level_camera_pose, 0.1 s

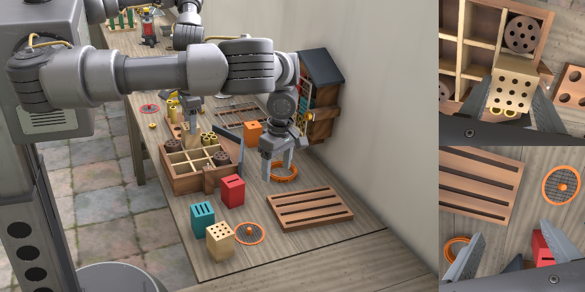R 152 638 875, 0 100 0, -73 0 -68, 74. L -94 644 1126, 0 100 0, -34 0 94, 51. Base. Camera 1585, 0 54 84, 100 0 0
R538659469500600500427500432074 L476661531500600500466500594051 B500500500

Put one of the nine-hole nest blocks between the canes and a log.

L476665531500600500467500594041
